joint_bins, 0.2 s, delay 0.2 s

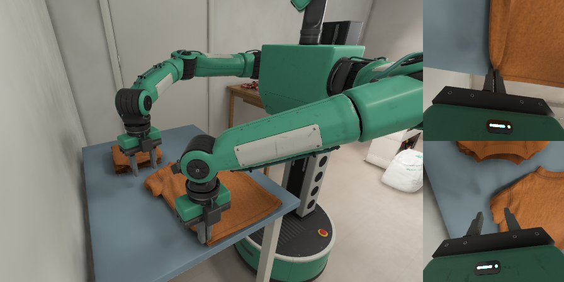R joints 94 4 -105 53 102 -81 -54, 737 -2 73, 0 0 -100, -98 -20 0, 49. L joints 101 36 -121 81 -77 69 -50, 682 270 24, -1 1 -100, -100 0 1, 3. Torso joints 533. Base. Camera 845 564 433, -47 -76 -44, -85 52 0

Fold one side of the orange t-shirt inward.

128 128 128 128 128 128 128 114 128 128 128 128 128 128 128 8 128 128 128 128
